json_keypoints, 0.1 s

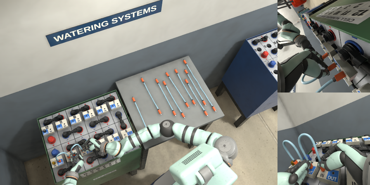R 557 281 930, 21 87 -45, 97 -24 0, 0, tips 13 32 104, 14 47 106, 5 39 52. L 562 337 930, 95 -11 -31, 11 99 -1, 0, tips 10 -31 105, 15 -47 106, 6 -37 56. Base. Camera 94 302 2394, 33 -29 -90, -63 -78 2
{"right": {"points": [532.1, 176.6, 983.8, 547.6, 283.2, 930.0, 567.0, 278.5, 929.9], "thumb": [12.7, 32.5, 104.4], "index": [13.9, 47.3, 106.4], "middle": [5.4, 38.6, 52.1]}, "left": {"points": [448.7, 349.3, 966.5, 563.3, 346.5, 929.7, 561.1, 326.6, 929.8], "thumb": [9.9, -31.3, 104.9], "index": [14.9, -46.9, 106.1], "middle": [5.5, -36.7, 55.9]}, "base": [0.0, 0.0, 0.000]}

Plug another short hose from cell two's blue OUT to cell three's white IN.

{"right": {"points": [532.6, 179.8, 977.4, 547.8, 286.1, 922.9, 567.3, 281.4, 922.9], "thumb": [20.3, 75.7, 72.8], "index": [24.6, 1.6, 69.1], "middle": [5.4, 38.5, 52.2]}, "left": {"points": [451.3, 351.3, 959.2, 565.7, 348.8, 921.6, 563.5, 328.9, 921.7], "thumb": [13.6, -41.5, 101.8], "index": [15.0, -36.9, 103.0], "middle": [5.5, -36.5, 57.4]}}
